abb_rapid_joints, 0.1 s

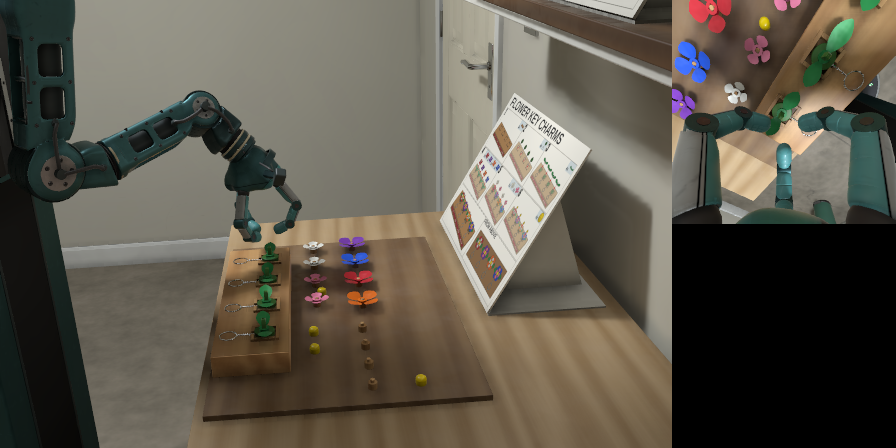R joints -53 -16 120 -29 -68 -145, 294 177 89, 11 -3 -99, -94 -32 -10, 36, tips 0 -26 137, 23 13 137, -23 13 136. Torso joints 784. Base. Camera 707 -1031 592, -21 91 -36, 98 21 -5
MoveAbsJ [-53.1,-16.0,120.2,-28.6,-68.2,-145.0], vmax, fine, tool0;
g_MoveTo 35.6;
Set_thumb [0.0,-25.6,136.6];
Set_index [22.8,13.2,136.7];
Set_middle [-22.8,13.2,136.3];
Set_torso [783.8];
Set_base [0.0,0.0,0.0];

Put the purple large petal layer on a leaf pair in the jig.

MoveAbsJ [-52.9,-15.7,120.9,-28.3,-69.1,-145.8], vmax, fine, tool0;
Set_thumb [0.0,-26.1,136.7];
Set_index [23.1,12.8,136.6];
Set_middle [-22.9,13.1,136.5];
